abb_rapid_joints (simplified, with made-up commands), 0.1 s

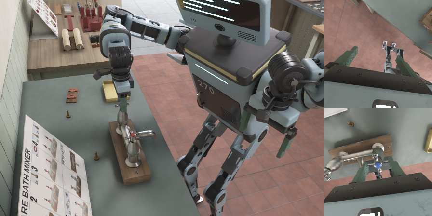R joints 136 40 -103 110 -74 86 -92, 459 -170 182, -1 0 -100, -34 -94 0, 58. L joints 25 122 28 119 131 -95 39, 340 351 342, 0 0 -100, 0 -100 0, 110. Torso joints 420. Base. Camera 900 587 850, -51 -60 -62, -79 62 5
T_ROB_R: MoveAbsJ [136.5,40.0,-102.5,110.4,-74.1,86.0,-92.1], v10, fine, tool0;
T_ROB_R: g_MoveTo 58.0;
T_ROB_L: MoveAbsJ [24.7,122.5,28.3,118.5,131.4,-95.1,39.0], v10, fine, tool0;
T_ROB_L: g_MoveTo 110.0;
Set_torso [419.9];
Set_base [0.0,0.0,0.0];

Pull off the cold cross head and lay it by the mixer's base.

T_ROB_R: MoveAbsJ [139.7,41.2,-102.7,114.4,-71.7,86.0,-89.6], v200, fine, tool0;
T_ROB_R: g_MoveTo 48.5;
T_ROB_L: MoveAbsJ [24.7,122.6,28.4,118.5,131.4,-95.1,39.0], v10, fine, tool0;
Set_base [0.0,-0.1,0.0];
